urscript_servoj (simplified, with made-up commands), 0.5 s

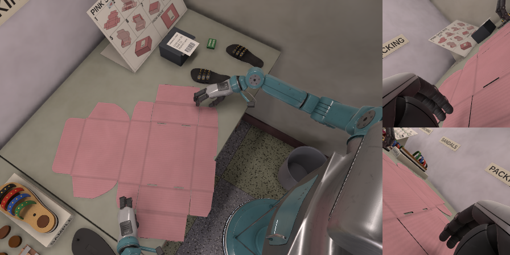R joints 20 31 -8 91 74 -46 -47, 563 -243 830, 36 30 -88, 68 56 47, 45, tips 18 14 125, 21 74 125, 4 74 125. L joints 46 57 -62 90 108 -12 -49, 564 236 828, 36 -30 -88, -68 57 -47, 40, tips 17 -19 125, 21 -74 125, 4 -74 125. Torso joints 286. Base. Camera 318 219 1818, 22 -32 -92, -85 -53 -1
right: servoj([0.3538, 0.5334, -0.1346, 1.5859, 1.2888, -0.8091, -0.8200])
right: rq_move(136)
right: set_thumb([0.018, 0.014, 0.125])
right: set_index([0.021, 0.074, 0.125])
right: set_middle([0.004, 0.074, 0.125])
left: servoj([0.8044, 0.9887, -1.0829, 1.5755, 1.8866, -0.2093, -0.8478])
left: rq_move(149)
left: set_thumb([0.017, -0.019, 0.125])
left: set_index([0.021, -0.074, 0.125])
left: set_middle([0.004, -0.074, 0.125])
set_torso([0.286])
set_base([0.000, 0.000, 0.0000])

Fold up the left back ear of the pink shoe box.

right: servoj([0.3546, 0.5259, -0.1365, 1.5720, 1.2973, -0.8028, -0.8394])
right: rq_move(150)
right: set_thumb([0.014, 0.019, 0.125])
left: servoj([0.7972, 0.9808, -1.0742, 1.5679, 1.8929, -0.2106, -0.8619])
left: rq_move(141)
left: set_thumb([0.016, -0.017, 0.125])
